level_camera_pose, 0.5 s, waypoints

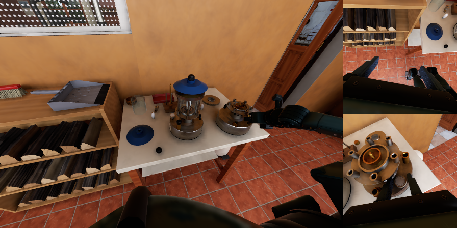R 408 397 431, 3 71 70, 100 0 -4, 38. L -437 198 110, 1 91 42, 100 0 -3, 110. Base. Camera 490, 0 64 77, 100 0 0
R602599358503571570600500496038 L391550277501591542600500497110 B500500500

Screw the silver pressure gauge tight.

R602599358462571560585500553038
